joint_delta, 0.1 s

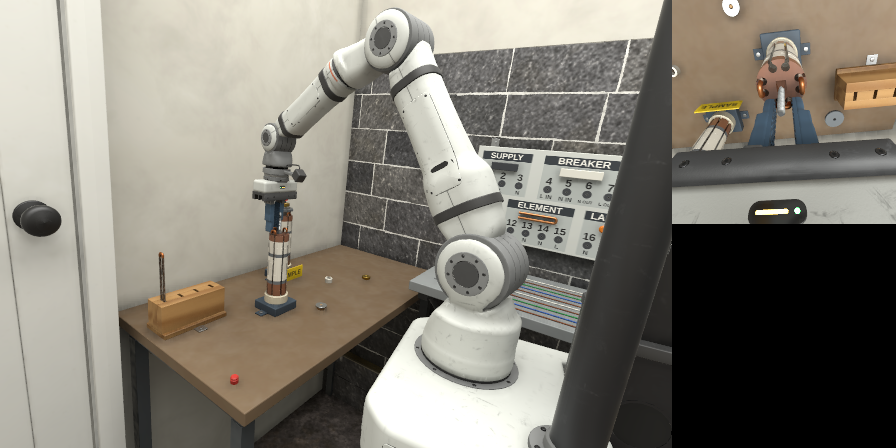R joints 17 26 99 1 55 -6, 572 -153 223, 1 1 -100, 19 98 1, 17. Torso joints 449. Base. Camera 42 585 450, 42 -88 -23, -89 -45 9

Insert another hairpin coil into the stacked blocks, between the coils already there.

R500500499500501500512 B500500500
